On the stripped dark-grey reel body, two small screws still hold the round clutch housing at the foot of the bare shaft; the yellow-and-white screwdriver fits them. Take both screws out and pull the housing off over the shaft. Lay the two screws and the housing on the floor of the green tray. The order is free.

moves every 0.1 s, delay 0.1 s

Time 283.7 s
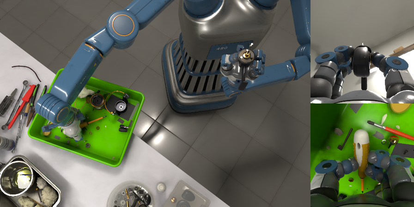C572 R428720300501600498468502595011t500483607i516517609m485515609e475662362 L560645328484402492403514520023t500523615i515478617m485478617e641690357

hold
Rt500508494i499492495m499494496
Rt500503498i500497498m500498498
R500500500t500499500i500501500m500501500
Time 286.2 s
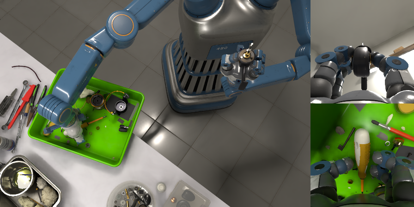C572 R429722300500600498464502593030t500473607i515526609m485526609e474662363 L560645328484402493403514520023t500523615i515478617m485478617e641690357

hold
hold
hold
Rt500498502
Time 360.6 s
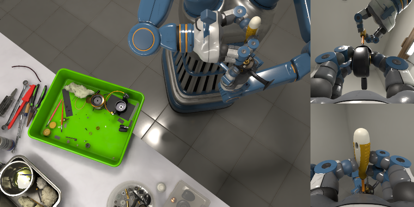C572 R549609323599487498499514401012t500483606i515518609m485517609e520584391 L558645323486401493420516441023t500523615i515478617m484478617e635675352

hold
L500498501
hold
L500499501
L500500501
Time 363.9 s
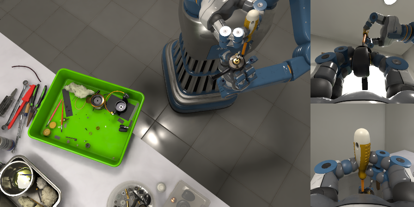C572 R549608326558491419422521441012t500483606i515518609m485516609e487594438 L554646324481402488438502579023t500523615i514478617m484478617e637689356

R499500500500507500500 L502499498492463497500
R500500500500506500500 L502498499494472498500
R500499500501504499500 L501499500495481499500
L501499500497488499500
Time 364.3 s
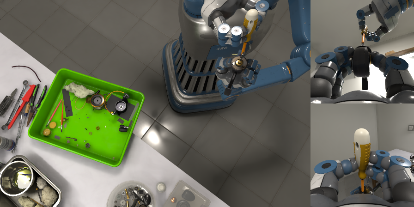C572 R549608326549492413416522450012t500483606i515518609m485516609e493592442 L555645323483402490408513537023t500523615i514478617m484478617e636691356

R500499501500501500500 L500499500499494500500
hold
hold
R500500500i501489492m500492494
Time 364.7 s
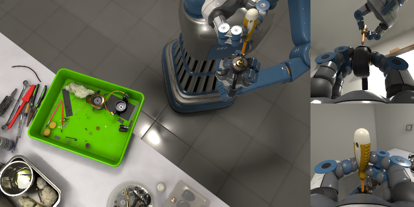C572 R549608326548492413416523451012t500483606i515518609m485516609e494591442 L555645323483402491405513529023t500523615i514478617m484478617e636691357

hold
R500500500500498500500 L500499500499498500500
R500499501499496500500 L500499500499496499500
R499499500498493500500 L500499500499493499500
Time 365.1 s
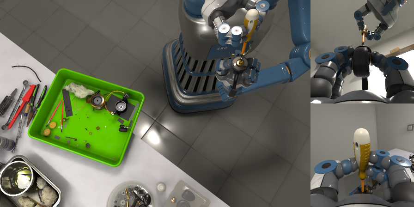C572 R549608326550492414417523450012t500483606i515518609m485516609e493591442 L555645323483402491405514527023t500523615i514478617m484478617e636691357

R499500500497490501500e479510488 L501499501498490499500
R499501500497491501500 L501499501498490499500
R499500500498493501500 L500499500498493499500
hold
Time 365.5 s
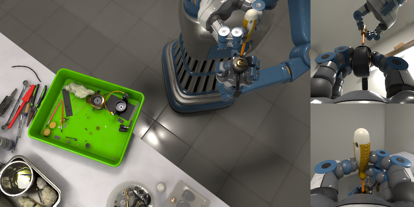C572 R548608326561489421424520439012t500483606i515518609m485516609e486594438 L556645323483402491402516514023t500523615i514478617m484478617e637692357

R500500500500499500500 L500499500500499500500i493513493
R500500500
hold
hold
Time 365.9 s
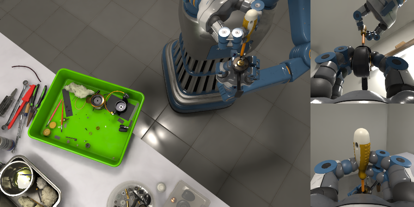C572 R548608326562489423425519437012t500483606i515518609m485516609e485595437 L556645323483402491402516512023t500523615i515478617m484478617e636692357

R500500501
hold
R501500502
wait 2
R500500501
R500500502
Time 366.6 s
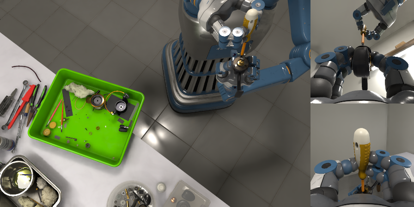C572 R548609326562489422425519437012t500483606i515518609m485516609e485595437 L556645323483402491402516512023t500523615i515478617m484478617e636692357

R500500502
hold
R501500501
hold
hold
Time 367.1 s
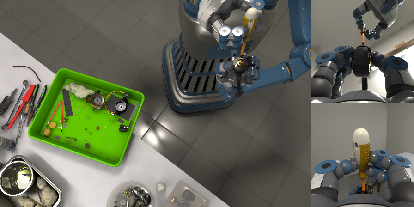C572 R549609327562489422425519437012t500483606i516518609m485517609e485595438 L556645323483402491402516512023t500523615i515478617m484478617e636692357

R501500502
hold
L500499501
hold
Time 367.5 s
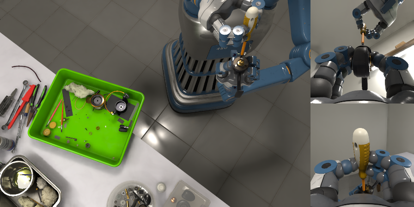C572 R549609327562489422425519437012t500483606i516517609m486517609e485595438 L556645323483402491402516512023t500523615i515478617m484478617e636692357

Lm511513493
hold
Rt500507496m498491494
hold
hold
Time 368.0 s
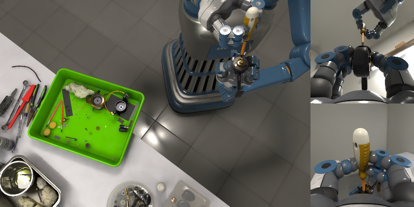C572 R549609327562489423425519437012t500483606i516517609m486517609e485595438 L556645323483402491402516512023t500523615i515478617m485478617e636692357

R499499501500500499500
R498500500500500497500
R497500500500500496500
R497500500501500497500t500509494i500490493m499492494
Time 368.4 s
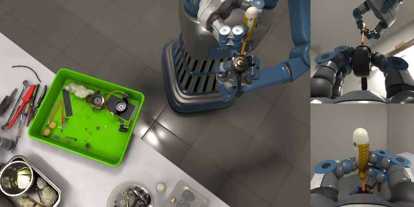C572 R548609327562488423425521437012t500482607i516517608m485516608e485595438 L556645323483402491402516512023t500523615i515478617m485478617e637692357

R497500500501500497500
R497500501500501497500
hold
hold
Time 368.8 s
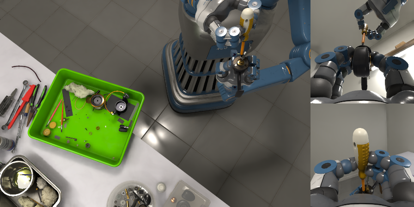C572 R547609327561486422426525438012t500482607i516517608m485516608e485595438 L556645323483402491402516512023t500523615i515478617m485478617e636692357

Ri500491495m499492495
R499500500
hold
R500500500
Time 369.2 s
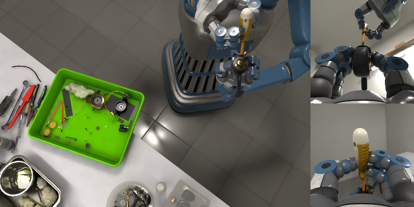C572 R547609327561485422426525438012t500482607i515517608m485516608e485595438 L556645323483402491402516512023t500523615i515478617m485478617e637692357

R500500500
hold
R499500500
Rt500508494i500492495m499493496
R500500500t500506496i500494496m499495497
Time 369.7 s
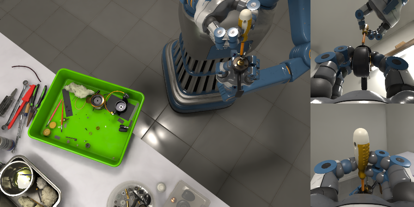C572 R546609327561485422426525438012t500482607i515517608m485516608e485595438 L556645323483402491402516512023t500523615i515478617m485478617e637692357

hold
hold
R501500498502499501500i500494497
R503500496504499502500
R504500494506498503500
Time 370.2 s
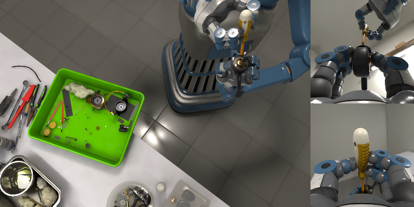C572 R547609326561487422426525437013t500481608i515517608m485516608e485595437 L556645323483402491402516512023t500523615i515478617m485478617e637692357

R504500493508498504500e492505493
R503500493507499503500
R502500495505499502500 L500498500500501500500
R501500498503498501500 L500498500501507501500
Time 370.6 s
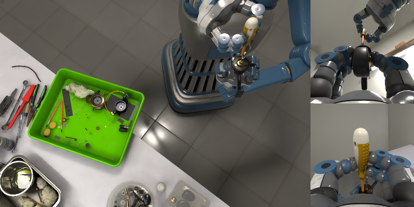C572 R548609323564497423426528438013t500481608i515517609m485516608e483596434 L556646323483402491402516512023t500523615i515478617m485478617e637692357

R500500500501497500500t500508495i500493496 L499499501502514502500
R500500500499496500500 L497499501505525502500
R500499500498495500500 L497499502507536503500
R500499501498493499500e495503493 L497498503508545504500
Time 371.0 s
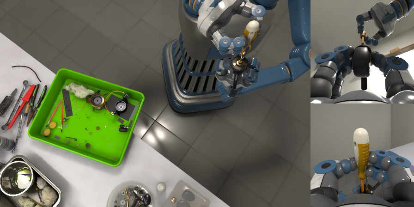C572 R549609322567500426429529436012t500481607i515517609m485516608e481598432 L555646323483402490407513534023t500523615i515478617m485478617e636691357

R500500501499492499500 L497499503509550504500
R500500500499492499500 L497499503510552504500
R501500500498492499500 L499498504511553505500
R501500501498492500500 L499498505510553505500
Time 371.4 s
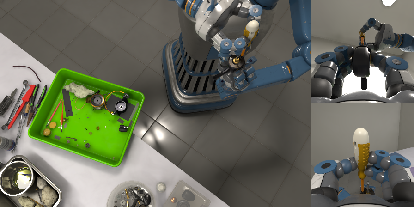C572 R548609322575497434437528428012t500481608i515517608m485516608e480598429 L554646324482402490454499589023t500523615i515478617m485478617e636687355

R499500501498492500500t500508494e502498491 L499498505510552505500
R500500500498491499500i500494497m499496498 L501498505510552505500
R500500500498491499500 L502498504510553505500
R500500500499492499500 L502498503510553504500
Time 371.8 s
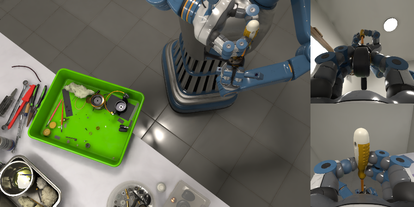C572 R549609322583494444447526419012t500481607i515517608m485516608e482596425 L554646326481402489532483593023t500523615i515478617m485478617e637684354

R500500501499492499500t500509494i500493496m499495497 L503497503510553504500m509513493
R500499501498492500500t500508494i500494496 L504497503510553505500
R501500500498492500500t500509493i500493496 L504498502510553505500
R501500500498492499500t500508494i500494497 L504498500510553505500
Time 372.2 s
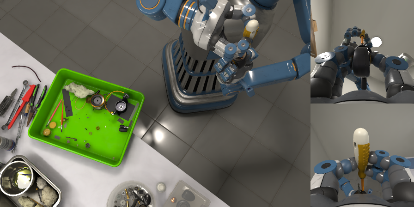C572 R548609322589493455458525413012t500482607i515517608m485516608e485594420 L555645327479403490590477537023t500523615i515478616m485478617e639680354

R500500500498491499500 L504498500510553505500
R500500500498491499500t500509493i500493496 L503498499510553504500
R500499501498492499500t500510493i500492496m499493496 L503498498510553504500
R500499501498492499500t500510492 L503498498510552505500
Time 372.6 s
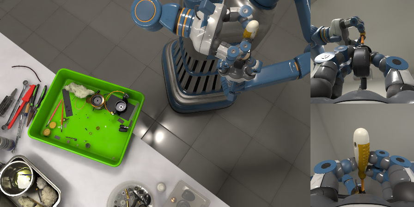C572 R548610322594490467470523407012t500482607i515517608m485516608e491590413 L557645327479402492589485457023t500523615i515478616m485477617e640677353

R500499501498492499500t500511492e497504486 L502498498510552505500
R500499501499492499500i500491495 L501499496510553504500
R500500500499492500500 L501499496510553504500
R499500500498492499500 L500499496510553504500
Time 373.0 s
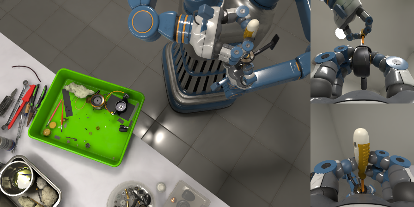C572 R549609322597488479482521404012t500482607i515517609m485516608e489592407 L558645326481402493531501405023t500523615i515478616m485478617e639675353

R500500501498492499500 L499499496510552505500
R501500501499492500500 L499499497510549505500
R500500500499493500500 L498499498509545504500
R500500500499495499500 L498499498507537503500
